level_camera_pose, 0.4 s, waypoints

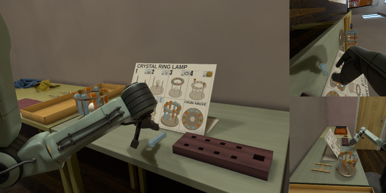R -10 318 678, 51 65 56, -74 0 67, 14, tips 19 33 149, 20 79 150, 8 52 90, -13 48 80. Base. Camera 397, -3 29 96, 100 9 0
R498580419551565556426500567014t500500500i500500500m500500500r500500500 B500500500

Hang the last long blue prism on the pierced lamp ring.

R497593418546564561420500560014i500499500m499500500r500500499
